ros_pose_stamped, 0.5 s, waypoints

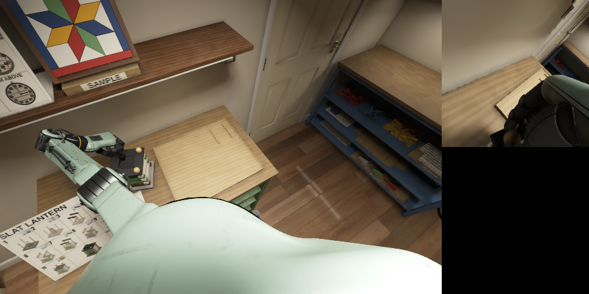R 704 308 190, 0 0 -100, 45 -89 0, 15, tips 19 38 148, 31 72 150, 8 72 150, -14 52 67. Base. Camera 97 -23 936, 52 -18 -83, -33 -95 0
pose: {position: {x: 0.7042, y: 0.3077, z: 0.1902}, orientation: {x: 0.972, y: 0.234, z: 0.001, w: 0.001}}
gripper: {position: 0.0146}
thumb: {thumb_x: 0.0191, thumb_y: 0.0384, thumb_z: 0.1483}
index: {index_x: 0.0311, index_y: 0.0721, index_z: 0.1497}
middle: {middle_x: 0.0081, middle_y: 0.0723, middle_z: 0.1498}
ring: {ring_x: -0.0135, ring_y: 0.0516, ring_z: 0.0670}
base: {forward: 0.0000, left: 0.0000, turn_left: 0.000}

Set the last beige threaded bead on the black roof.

pose: {position: {x: 0.7049, y: 0.3075, z: 0.1902}, orientation: {x: 0.937, y: 0.350, z: 0.000, w: 0.001}}
gripper: {position: 0.0187}
thumb: {thumb_x: 0.0192, thumb_y: 0.0362, thumb_z: 0.1486}
index: {index_x: 0.0314, index_y: 0.0745, index_z: 0.1496}
middle: {middle_x: 0.0080, middle_y: 0.0747, middle_z: 0.1500}
ring: {ring_x: -0.0135, ring_y: 0.0507, ring_z: 0.0679}
base: {forward: 0.0001, left: 0.0000, turn_left: -0.001}
